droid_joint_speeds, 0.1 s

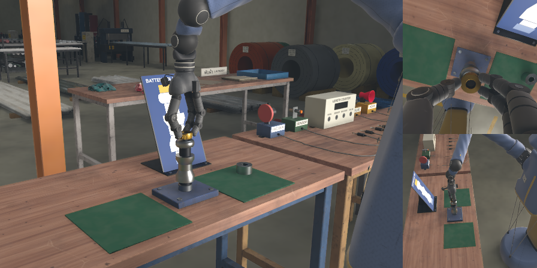R joints 130 24 -132 106 -57 28 -104, 759 -133 209, 0 0 -100, 2 -100 0, 33, tips 0 -29 176, 15 27 177, -15 28 178. Torso joints 645. Base. Camera -11 777 508, 59 -76 -25, -79 -61 1

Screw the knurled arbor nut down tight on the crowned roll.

[-0.12, 0.07, 0.18, -0.03, -0.20, -0.07, 1.84, 0.88, 0.000, 0.012, -0.006, 0.000, 0.000, 0.000, 0.000, 0.000, 0.000, 0.001, 0.000, 0.000, 0.00]
